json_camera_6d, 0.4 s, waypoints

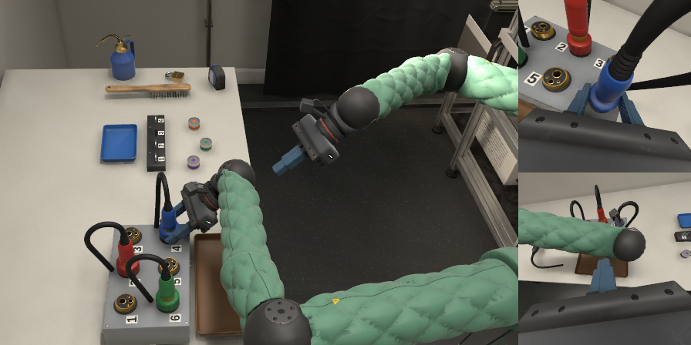R 44 -8 1247, -77 60 23, -34 -69 64, 0. L -212 135 1369, -77 58 26, -31 -69 65, 49. Camera 1183, 8 -70 -71
{"right": {"position": [0.044, -0.008, 1.247], "rotation": [-0.539, -0.414, -0.734, -0.344, -0.687, 0.640], "gripper": 0.000}, "left": {"position": [-0.212, 0.135, 1.369], "rotation": [-0.558, -0.425, -0.713, -0.308, -0.692, 0.653], "gripper": 0.049}}

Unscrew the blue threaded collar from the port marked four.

{"right": {"position": [0.044, -0.009, 1.247], "rotation": [-0.538, -0.414, -0.734, -0.343, -0.688, 0.640], "gripper": 0.000}, "left": {"position": [-0.213, 0.133, 1.371], "rotation": [-0.359, -0.209, -0.910, -0.763, -0.496, 0.415], "gripper": 0.039}}
